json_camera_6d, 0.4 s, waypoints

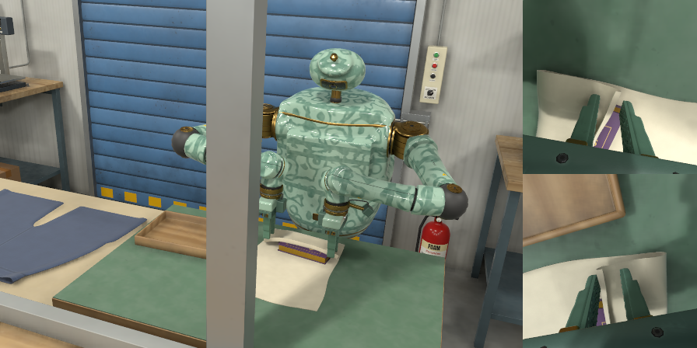R 22 173 1519, -4 93 37, 35 -33 88, 25. L 199 214 1429, -3 93 36, -36 33 -87, 25. Base. Camera 745, 4 -93 -36
{"right": {"position": [0.022, 0.173, 1.519], "rotation": [-0.935, -0.166, 0.314, 0.352, -0.331, 0.875], "gripper": 0.025}, "left": {"position": [0.199, 0.214, 1.429], "rotation": [0.934, 0.157, -0.322, -0.357, 0.330, -0.874], "gripper": 0.025}, "base": [0.000, 0.000, 0.000]}

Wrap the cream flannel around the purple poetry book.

{"right": {"position": [-0.030, 0.191, 1.391], "rotation": [-0.935, -0.166, 0.314, 0.352, -0.331, 0.875], "gripper": 0.037}, "left": {"position": [0.164, 0.228, 1.311], "rotation": [0.933, 0.161, -0.321, -0.357, 0.324, -0.876], "gripper": 0.037}, "base": [0.000, 0.000, 0.000]}
